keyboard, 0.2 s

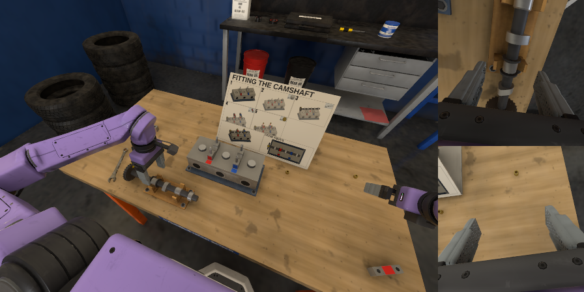R 466 443 203, 22 79 58, 93 0 -36, 94. L -226 519 319, -6 99 -13, -37 -14 -92, 71. Base. Head 22 50. Camera 619, 0 76 65, 100 0 0

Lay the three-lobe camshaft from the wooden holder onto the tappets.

L> d8 f19 s6 k1 x19
